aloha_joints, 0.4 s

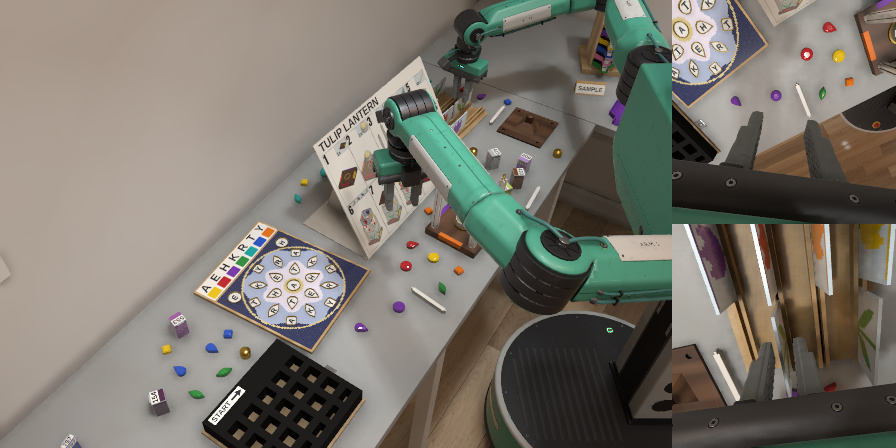R joints 89 97 -99 113 -94 81 -36, 397 -572 71, -1 0 -100, 79 -61 -1, 19. L joints 107 19 -95 86 -75 92 -9, 607 33 262, 0 1 -100, -97 -24 0, 40. Torso joints 586. Base. Camera 719 953 1176, 1 -68 -73, -100 -1 -1
[1.865, 0.339, -1.658, 1.509, -1.304, 1.608, -0.163, 0.36, 1.550, 1.699, -1.728, 1.968, -1.639, 1.412, -0.636, 0.17, 0.586, 0.000, 0.000, 0.000]

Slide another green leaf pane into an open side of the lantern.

[1.865, 0.339, -1.657, 1.509, -1.304, 1.608, -0.162, 0.36, 1.544, 1.702, -1.733, 1.968, -1.641, 1.393, -0.639, 0.00, 0.586, 0.000, 0.000, 0.000]
